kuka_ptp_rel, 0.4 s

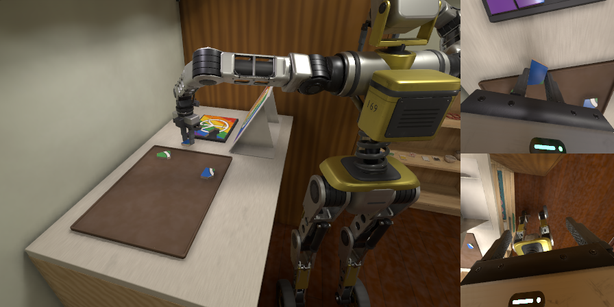R joints 110 33 -65 110 -60 116 -93, 321 -118 1258, 0 0 -100, 0 -100 0, 110. L joints 37 100 -71 82 -75 59 -63, 261 623 914, 0 0 -100, -67 -74 0, 32. Torso joints 483. Base. Camera -667 501 1441, 84 -5 -54, -6 -100 0

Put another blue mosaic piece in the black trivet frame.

L: PTP_REL {A1 0.89, A2 -8.20, A3 8.43, A4 -3.52, A5 -7.77, A6 7.80, A7 49.25}
L: GRIP(23.0)
